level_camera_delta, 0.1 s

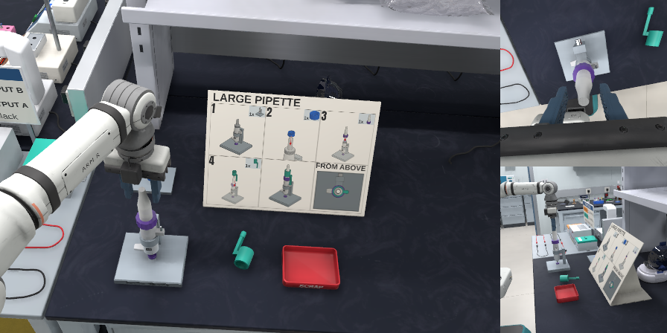R -166 730 602, 0 100 0, 99 0 -16, 45. Camera 977, 5 73 68, 100 -6 0

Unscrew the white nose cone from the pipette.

R500532499500500500496
